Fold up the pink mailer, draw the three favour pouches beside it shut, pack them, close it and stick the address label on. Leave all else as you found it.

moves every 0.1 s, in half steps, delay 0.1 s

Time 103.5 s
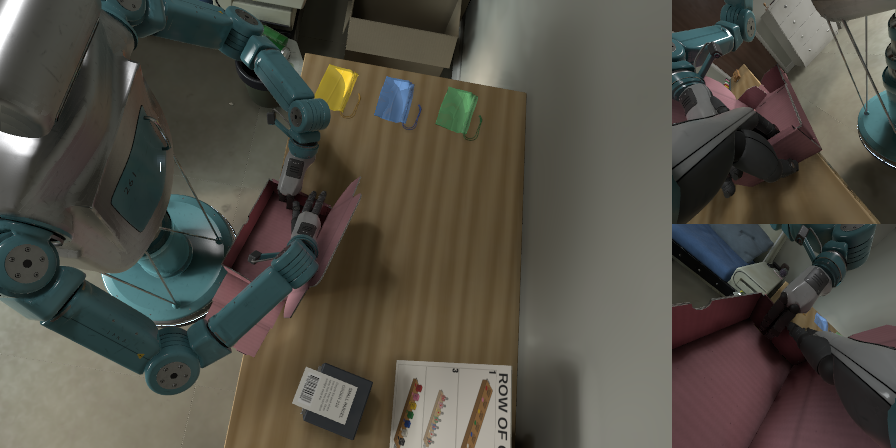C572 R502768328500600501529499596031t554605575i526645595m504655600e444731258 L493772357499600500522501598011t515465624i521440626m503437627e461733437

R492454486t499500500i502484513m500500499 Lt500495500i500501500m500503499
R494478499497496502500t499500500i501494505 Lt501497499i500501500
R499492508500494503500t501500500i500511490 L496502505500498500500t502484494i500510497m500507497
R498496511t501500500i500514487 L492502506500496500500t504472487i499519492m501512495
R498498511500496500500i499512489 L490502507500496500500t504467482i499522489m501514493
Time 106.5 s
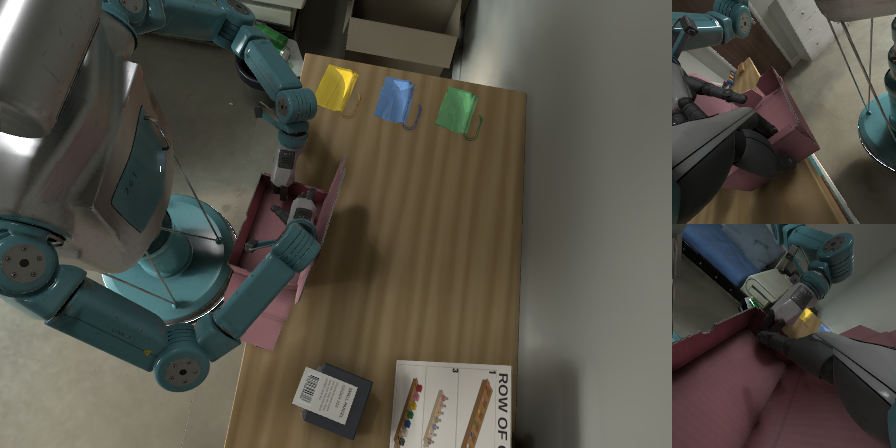C572 R499758332499600497520503598054t575555606i523619618m504629619e449727260 L488772362500600500513500599004t515459624i519442625m505439625e456733444

Rt453450509
Rt471475498m500493501
hold
R500498507503502498500t494496499
R501490527512510496500 Lt504468483i501523489m500511496
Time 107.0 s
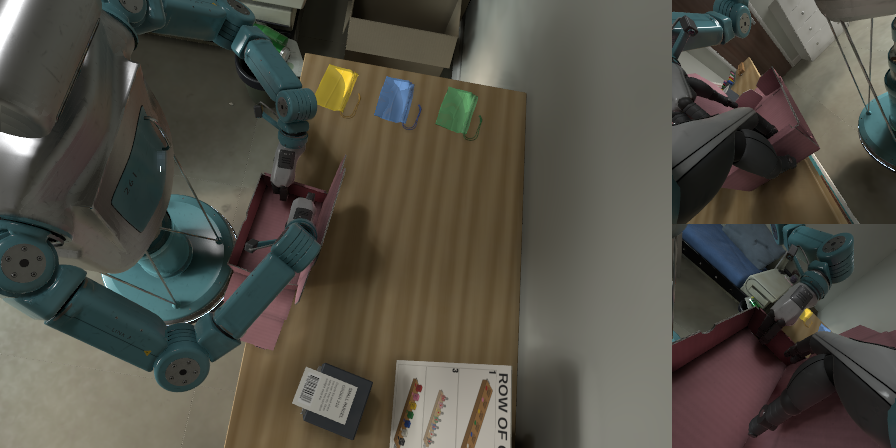C572 R499758332499600498520503598096t518489623i521606624m504607625e449727260 L488772362500600500513500599004t515459624i519442625m505439625e456733444

R501488544521518494500 Lt503478490i501516493m500507497
R502496546522518493500t499500500 Lt501495498i500504499m500502499
R499508536518514494500 Lt500501500i499499500m500499500
R499520518 Li499499500
R499526506
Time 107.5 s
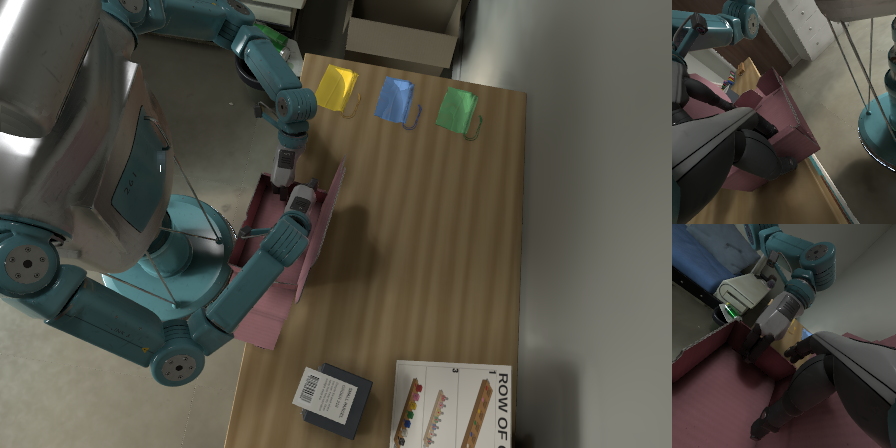C572 R500758341504599513532487594096t515488623i521606624m504607625e446732262 L488772362500600500513500599007t515462624i519441625m504438625e456733444

R500524497
R499524496
R499530496498502501500
R498534494m500496502 Lt500497499
Lm501501499
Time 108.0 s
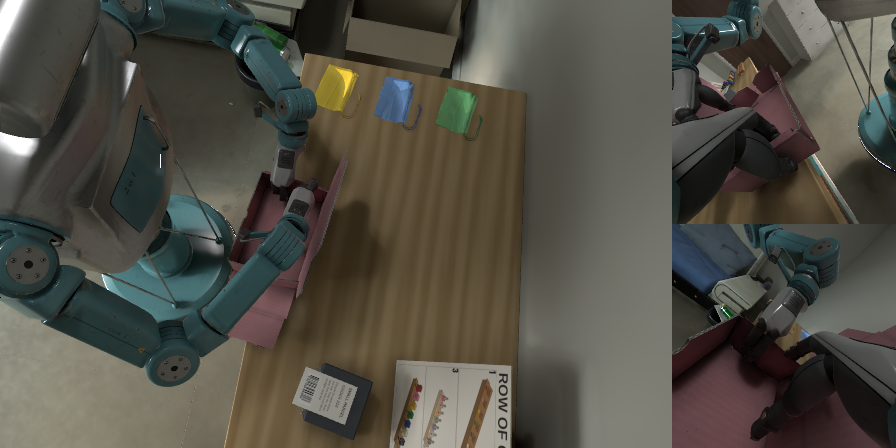C572 R500761342507598516533483593096t515488623i521606624m505613623e443735262 L488772362500600500513500599010t514464625i519440625m504438626e456733444

Rm499489504 Li500501499
Rm499485504 Lt501495498
Rm499483505 Lt501494498i500501499
Rm498481505 Lt501497499i501500500m499499500
Rm498480505 Lt501495499i502501500m499501500
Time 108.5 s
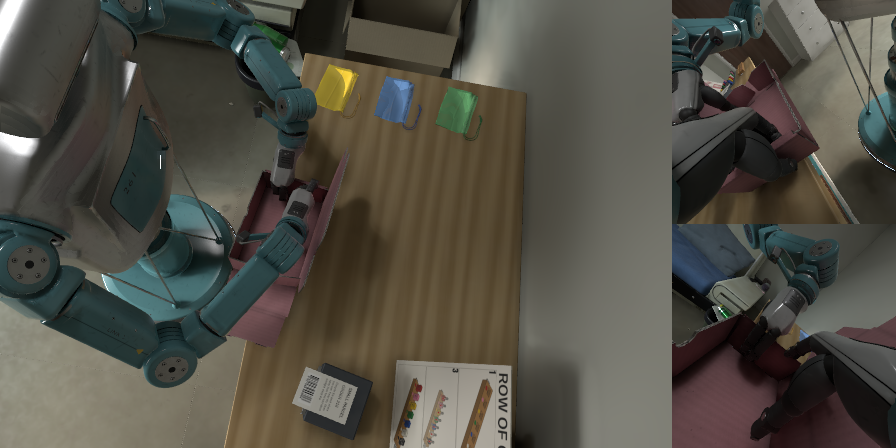C572 R500762342508598518532481593096t515488623i521606624m505615623e442735261 L488772362500600500513500599009t514463624i519440624m505438625e456733444

Rm498480504 Lt502490497i502504499m499503499
R499522496m499480504 Lt502485495i501509497m500506498
R499516496m499482504 Li500508497
R499510496m499484504 Lt502489496i499507498m500505498
R499506496m499485503
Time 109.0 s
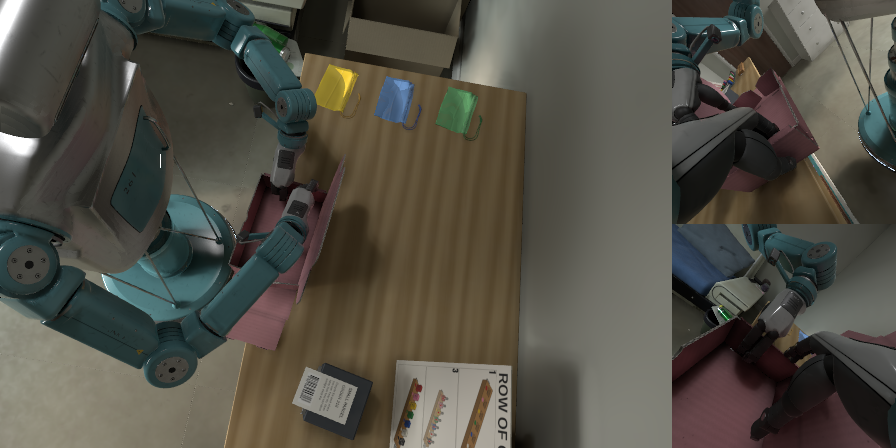C572 R500761342508598518532481593096t515488623i521606624m504606625e442735261 L488772362500600500513500599005t514460623i521441624m504439625e456733444

R499498496 Lt503480492i499513495m500508497
R500486497 Lt505470485i499520491m500512495
R503480500484500505500m500489501 Lt505470484
R504480505474500505500m500499500 Lt506470484m501513494
R506480508468500504500m501511498
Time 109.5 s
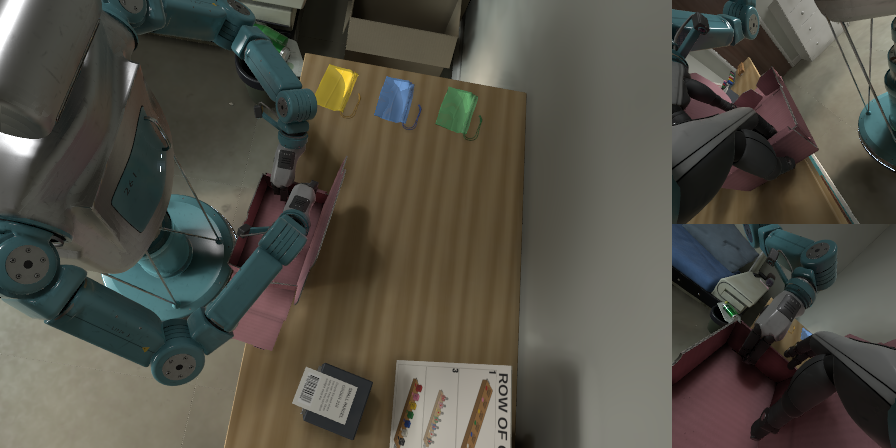C572 R500757342505599509533490594096t515488623i521606624m503592628e445733263 L488772362500600500513500599004t513459623i517442624m503440625e456733444

R505482506466500505500m501513498 Li503520491
R505484506466500505500 Lm500511495
R505484506466500505500m500504499
R504488505477500503500
R502494503
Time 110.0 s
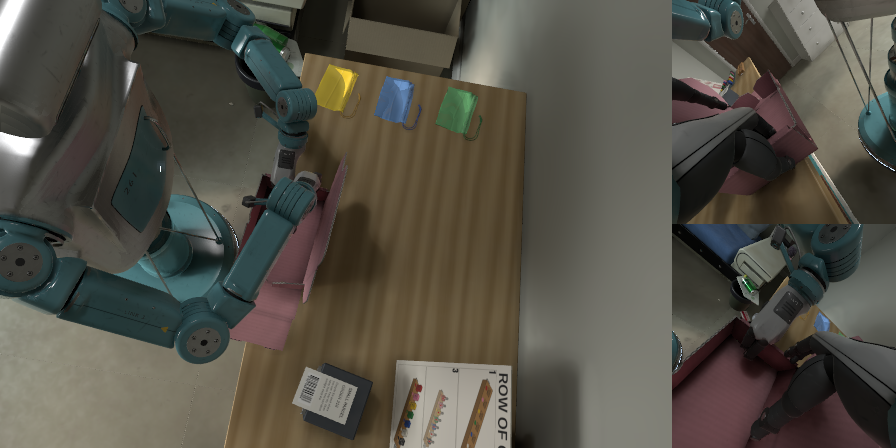C572 R501753342501598480533519593096t515488623i521606624m504606626e457723271 L488772362500600500513500599003t513459623i516442624m504440624e456733444

R500500500498500501500
hold
hold
R507506502500494500500
R514512505500488500500
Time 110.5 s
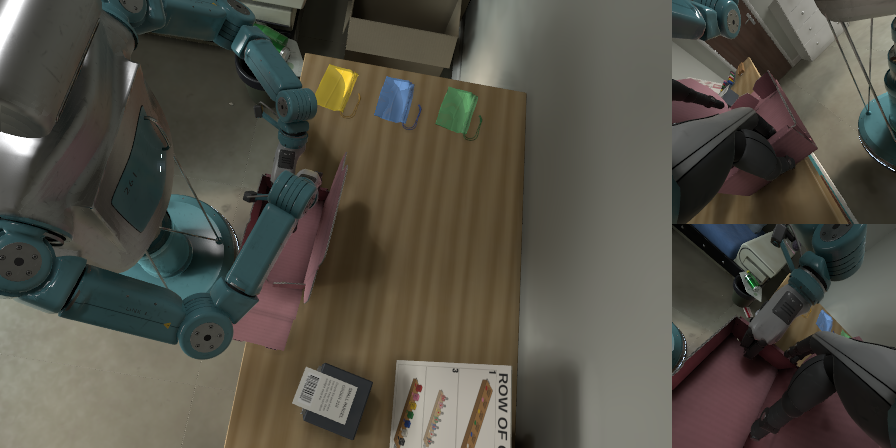C572 R501753342500598478532521592096t515488623i521606624m504606625e459722273 L488772362500600500513500599003t513459623i516442624m504440624e456733444

R510516503
R503516498 L500500500503500500500
R499514496 L499500498507500500500
R499516496 L499500498510500497500
R499520496m500502500 L499502498513500497500
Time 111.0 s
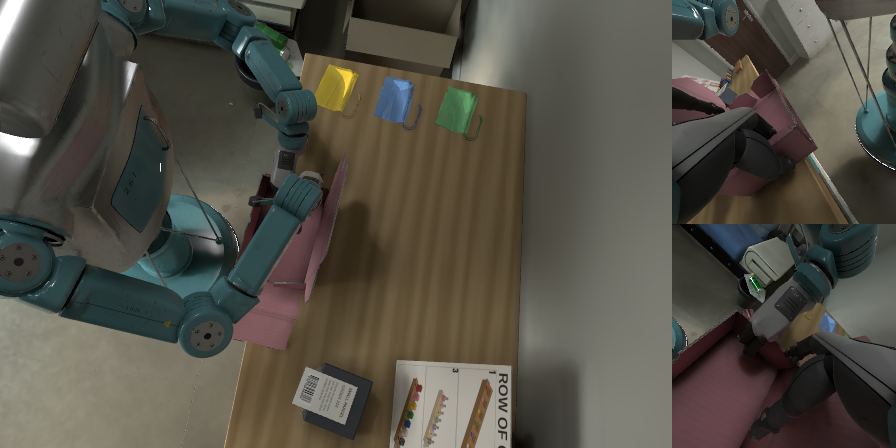C572 R503755343502598479528520594096t515488623i521606624m504605625e459722274 L488772362500600504513497599004t513460623i516442624m504440624e457733444

R499524496i500499500 L500502497513500497500
R499524496 L500502497509500498500
Rm500502500
Rm501503499
R499522496i500497501
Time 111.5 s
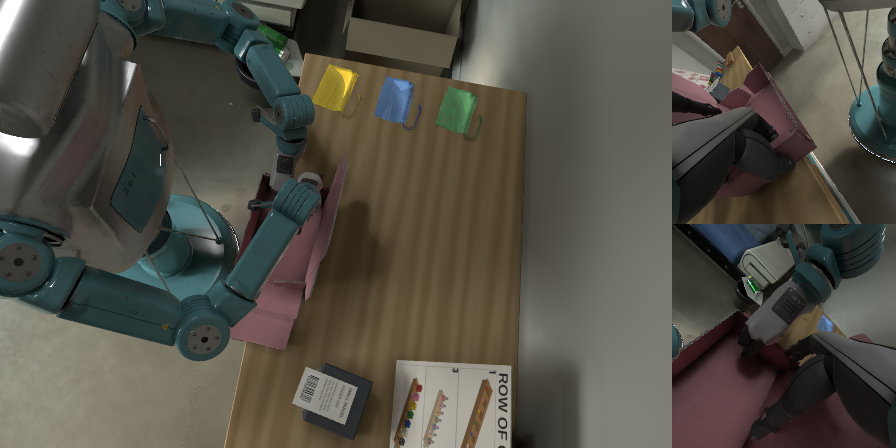C572 R503756343503598482528517595096t515488623i521608623m504605626e457723273 L488772362502599511513489599004t513460623i517443624m504441624e459732441

hold
Ri500496502
hold
Ri500495502 Lt503483494i502510497m501505498
Lt500499500i500500501m500501500
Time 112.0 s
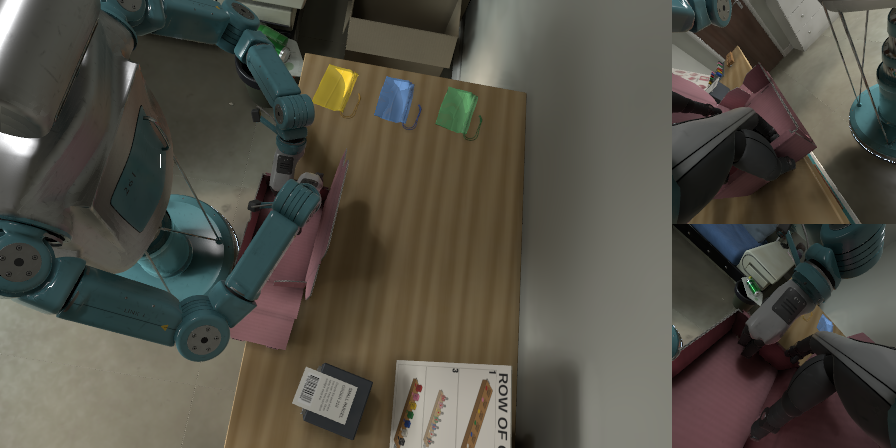C572 R503756343503598482528516595096t515488623i521608624m504606625e457723272 L488772362502599511513489599004t513461624i517443624m504441624e459732441

Ri500495501m500503500 Lt500501500i500499500m500499500
R499522496i500494502
R498524494 L501502502
R498526494 Lm500501500
Ri501492502m500502500 Lt501497499i500501500m500502500
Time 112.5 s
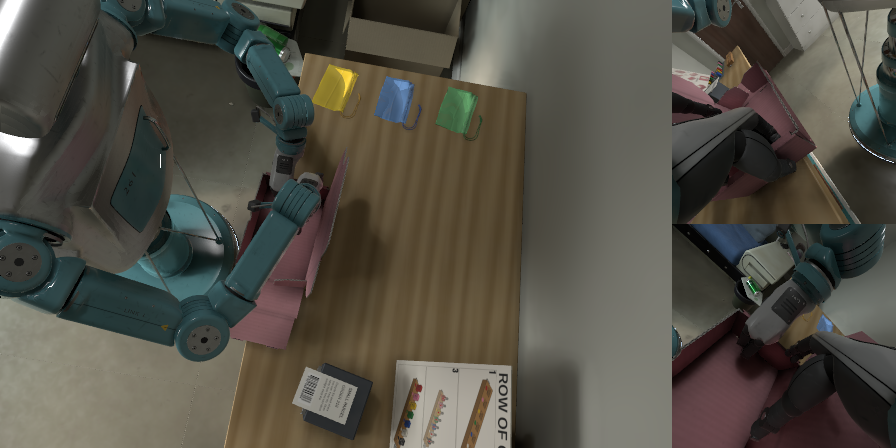C572 R503756343503598482528516595096t515488623i521609623m504607625e457723272 L488772362502599511513489599008t512464624i517441624m504440624e459732441

Ri501491503 Lm500503500
Ri501490503 Lm500503499
Ri501489503 Lt501496499m500504499
Rm500501500 Li499502499
Ri501487504 Lt501495499m500504499
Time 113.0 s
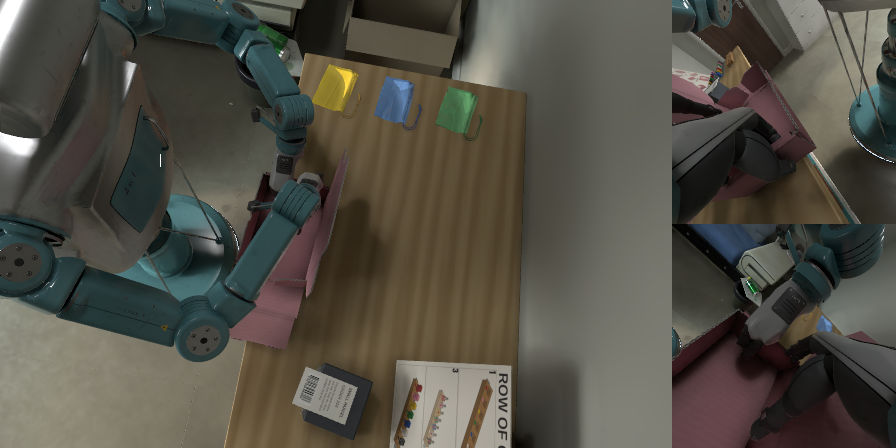C572 R503756343503598483528515595096t515488623i521608623m504606626e457724272 L488772362502599511513489599007t512463624i517442624m504441625e459732441

Ri501486504
Ri501484504 Lm501505498
R498526491i501484504m500504499 Lt502495498
Ri501484504 Lt502495498i500502499
Lt502495498
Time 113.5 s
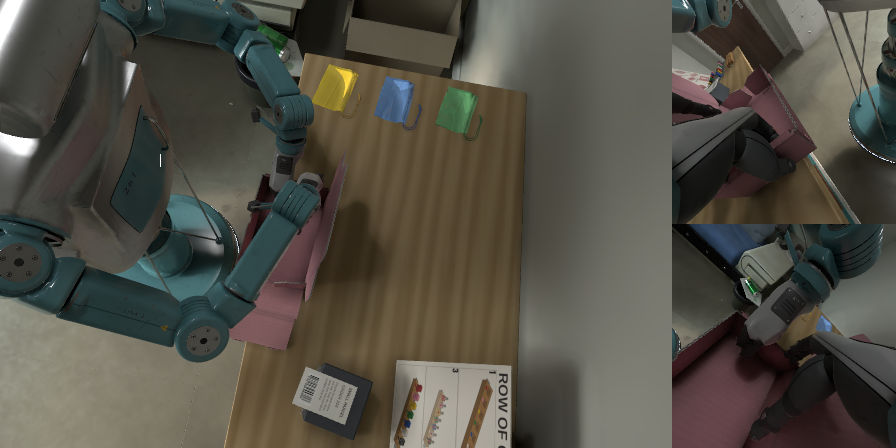C572 R503756343503599483528515595096t515488623i521605624m504604626e457724272 L488772362502599511513489599006t512462624i516442624m504441625e459732441

Rm500506499 Lm500506497
R497528492m500507498 Lt502494498
R498532491484500505500 Li501502500m500507497
R498534491m500508498 Lt504498500i503499501m501503499
R498536491482500506500 Lt504496500i505498501m501502500
R497538490482500506500m500508499 Lt503493498i504501500m501502499
R497540490
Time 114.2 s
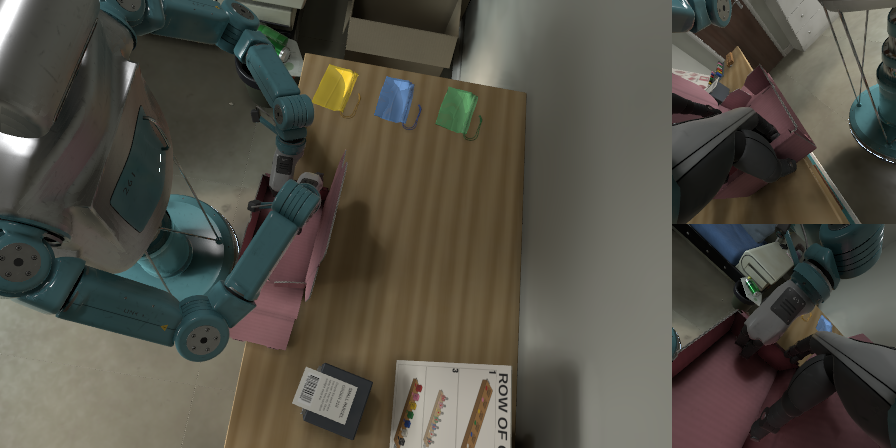C572 R503756343503598483528516595096t515488623i521605624m504605625e457723273 L488772362502599511513489599008t514463624i519440624m504441625e459732441

R497542490482500506500m499508499 Lt501495499i500501500m500503499
Lt501497499i500499500
Rm499509499
Lt501498499
Lt501499500
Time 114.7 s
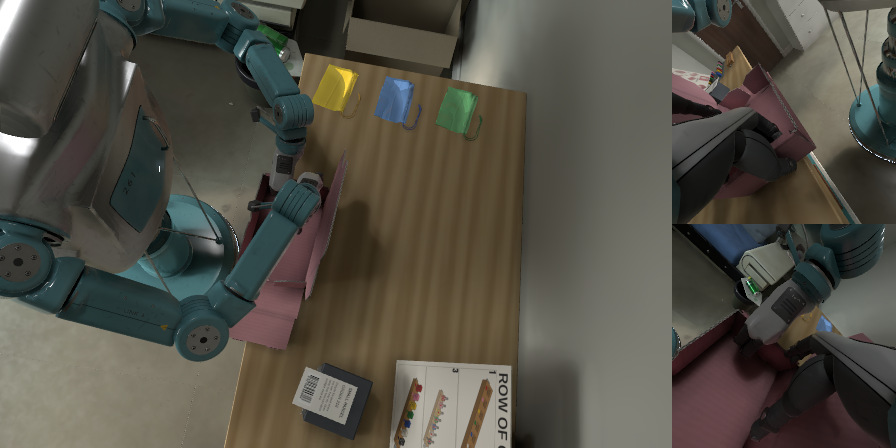C572 R503756343504598483527515595096t515488623i521606624m504605625e457724273 L488772362502599511513489599008t514462624i521440624m504440625e459732441

Lt501497499
Rm499509499 Lt501496499i500501500
Lt501495499
Rm499510499 Lt501496499
hold
